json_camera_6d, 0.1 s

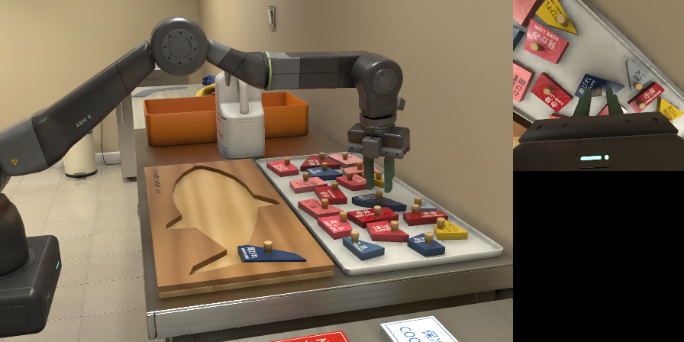R 248 27 1123, 11 90 42, 84 14 -52, 27. Base. Camera 417, -2 -95 -30
{"arm": {"position": [0.248, 0.027, 1.123], "rotation": [0.533, -0.409, 0.741, 0.839, 0.143, -0.524], "gripper": 0.027}, "base": [0.000, 0.000, 0.000]}

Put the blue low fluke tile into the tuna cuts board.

{"arm": {"position": [0.249, 0.042, 1.127], "rotation": [0.533, -0.409, 0.741, 0.839, 0.143, -0.524], "gripper": 0.027}, "base": [0.000, 0.000, 0.000]}
